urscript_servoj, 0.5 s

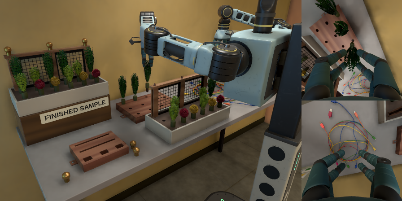R joints 108 82 -86 124 105 -106 -21, 363 -320 249, -1 1 -100, 42 91 0, 30, tips 19 -23 131, 19 23 131, -19 23 131, -19 -24 131. L joints 97 7 -83 52 -89 100 4, 578 51 227, 0 0 -100, 75 -66 0, 22, tips 19 19 131, 19 -19 131, -19 -19 131, -19 19 131. Torso joints 669. Base. Camera -248 900 552, 63 -66 -41, -73 -69 0
servoj([1.8811, 1.4244, -1.5017, 2.1640, 1.8318, -1.8524, -0.3612]) # right
rq_move(186) # right
set_thumb([0.019, -0.023, 0.131]) # right
set_index([0.019, 0.023, 0.131]) # right
set_middle([-0.019, 0.023, 0.131]) # right
set_ring([-0.019, -0.024, 0.131]) # right
servoj([1.6960, 0.1283, -1.4550, 0.9046, -1.5558, 1.7490, 0.0622]) # left
rq_move(206) # left
set_thumb([0.019, 0.019, 0.131]) # left
set_index([0.019, -0.019, 0.131]) # left
set_middle([-0.019, -0.019, 0.131]) # left
set_ring([-0.019, 0.019, 0.131]) # left
set_torso([0.669])
set_base([0.000, 0.000, 0.0000])

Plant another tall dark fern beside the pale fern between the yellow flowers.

rq_move(187) # right
servoj([1.9068, 0.3407, -1.4541, 1.4106, -1.2846, 1.8398, 0.1375]) # left
rq_move(239) # left
set_thumb([0.019, 0.015, 0.130]) # left
set_index([0.019, -0.013, 0.130]) # left
set_middle([-0.019, -0.013, 0.130]) # left
set_ring([-0.019, 0.015, 0.129]) # left
set_base([0.000, 0.000, -0.0002])
